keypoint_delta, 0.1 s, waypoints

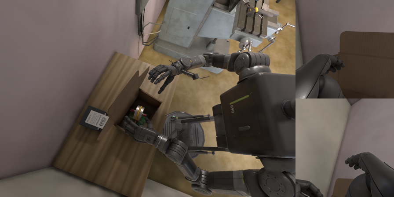R 96 534 244, -61 21 -77, -34 -94 1, 96, tips 15 -12 123, 21 106 124, 4 106 125, -13 107 122, -28 104 102. L 10 628 116, -35 63 69, 91 41 8, 90, tips 15 6 124, 21 -99 125, 4 -99 125, -12 -100 121, -27 -99 105. Base. Camera 869, 9 94 33, 100 -10 0

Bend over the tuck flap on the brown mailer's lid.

R451448498504495494471514532t500500500i500500500m500500500r500500500l500500500 L482468486499503499490505488t500500500i500499500m500500500r500500500l500500500
